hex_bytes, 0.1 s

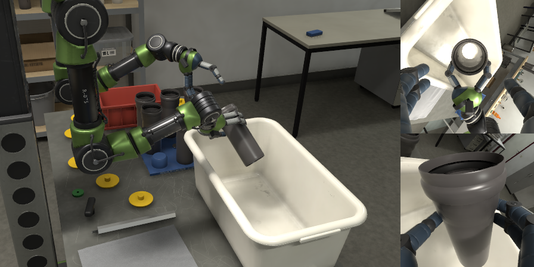R 135 744 1323, 64 44 63, 67 -72 -18, 67, tips 0 -41 145, 12 43 147, -12 42 147. L 50 645 1404, 56 69 -46, 67 -71 -24, 106, tips 0 62 145, 12 -61 147, -12 -61 147. Base. Camera 1038, 2 50 86, 100 -4 0

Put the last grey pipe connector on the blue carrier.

8787F57D87ED83381B962800800800800800800800800800800800800800800800288800800800800800800800800800800800800
